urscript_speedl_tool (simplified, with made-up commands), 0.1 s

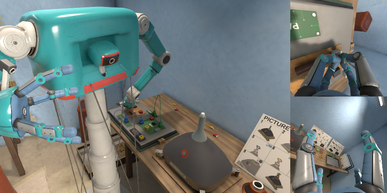R -133 184 303, 96 7 27, 27 -1 -96, 126, tips 0 -73 123, 72 0 123, 0 72 123, -72 0 123. L -136 736 1231, -28 80 53, -91 -40 12, 5, tips 0 13 121, 3 0 116, 0 -6 117, -15 0 121. Base. Camera 801, 0 47 88, 100 0 0

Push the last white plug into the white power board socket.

right: speedl(in_tool([0.000, 0.000, 0.000, 0.00, 0.00, 0.00]), a=5)
right: rq_move(0)
right: set_thumb([0.000, 0.000, 0.000])
right: set_index([0.000, 0.000, 0.000])
right: set_middle([0.000, 0.000, 0.000])
right: set_ring([0.000, 0.000, 0.000])
left: speedl(in_tool([0.005, -0.005, 0.016, 0.04, -0.02, 0.13]), a=5)
left: rq_move(255)
left: set_thumb([0.000, 0.000, 0.000])
left: set_index([0.000, 0.000, 0.000])
left: set_middle([0.000, 0.000, 0.000])
left: set_ring([0.000, 0.000, 0.000])
set_base([0.000, 0.000, 0.00])
